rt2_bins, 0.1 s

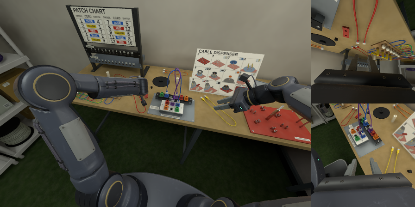R 486 -196 179, 27 59 -76, 91 -42 0, 40. L 571 271 124, 63 44 -64, -58 81 -1, 28. Base. Camera 50 17 594, 67 15 -73, 22 -97 0

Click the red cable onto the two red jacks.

0 128 128 128 128 128 128 163 145 133 122 128 128 128 190 128 128 128
